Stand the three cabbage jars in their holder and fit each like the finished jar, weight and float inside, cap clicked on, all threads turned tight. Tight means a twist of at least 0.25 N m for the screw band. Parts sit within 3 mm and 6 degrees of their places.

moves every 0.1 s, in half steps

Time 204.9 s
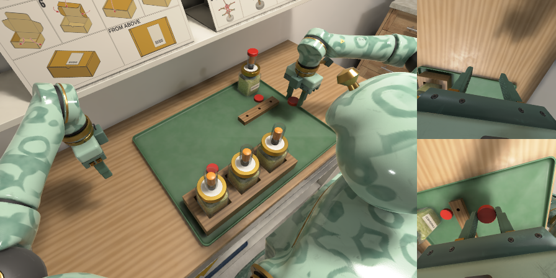C552 R572641398500600501559501419040e643587383 L427621322500600500441500580060e438571252

R470434422
R469432419
R469434419498498499500
R466436421
R464436422
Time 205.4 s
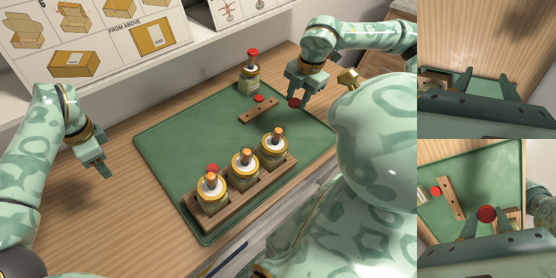C552 R563623377500600501560500420040e634578385 L427621323500600500441500580060e438571252

R459436422
R455442421
R450452417
R448466417
R454484425
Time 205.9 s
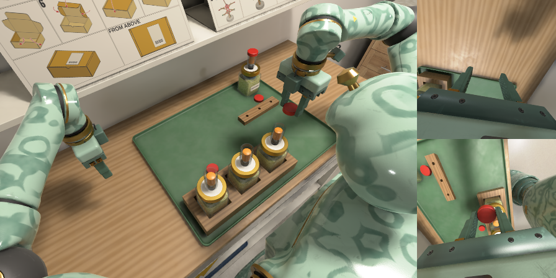C552 R552610358500600501560501420040e615568385 L427621323500600500441500580060e438571252

R464498439
R477502462
R489500483
R498500495
hold
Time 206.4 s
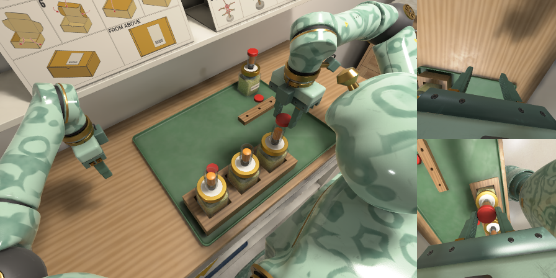C552 R545609347500600500560500420040e606566385 L427621323500600500441500580060e438571252

hold
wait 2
R500504500493500508500
R500508500488500517500
R499508502485500520500
R500508500485500520500
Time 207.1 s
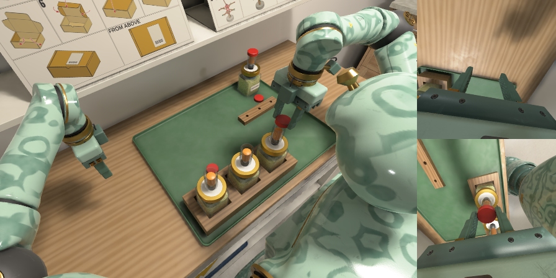C552 R545610348492599494560500420040e611572387 L427621323500600500441500580060e438571252

R500510500485500520500
R500512500487500519500
R495508496492500512500
R491502490
R491502490505500493500
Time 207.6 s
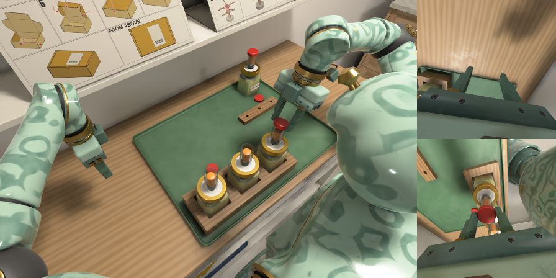C552 R544613347477596483559500420040e617580389 L427621323500600500441500580060e438571252

R495504496512500485500
R499504497515500480500
R501504498516500478500
R501504498518500479500
R502504501515500482500
